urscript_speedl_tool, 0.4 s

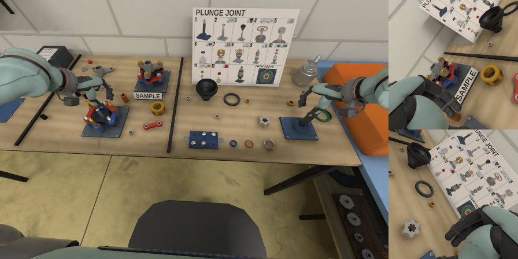R 344 379 303, 0 100 0, -28 0 96, 25, tips 13 21 105, 18 58 106, 4 58 105. L -292 381 341, 0 100 -1, -38 -1 -92, 24, tips 13 -21 105, 18 -57 105, 4 -57 105. Base. Camera 542, -1 86 52, 100 1 0

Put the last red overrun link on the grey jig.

speedl(in_tool([0.001, 0.000, 0.000, 0.00, 0.00, 0.00]), a=5) # right
rq_move(174) # right
set_thumb([0.000, 0.000, 0.000]) # right
set_index([0.000, 0.000, 0.000]) # right
set_middle([0.000, 0.000, 0.000]) # right
speedl(in_tool([0.115, -0.065, 0.125, 0.00, 0.00, -0.78]), a=5) # left
rq_move(169) # left
set_thumb([0.000, 0.000, 0.000]) # left
set_index([0.000, -0.002, 0.000]) # left
set_middle([0.000, -0.004, 0.000]) # left
set_base([0.000, 0.000, 0.000])
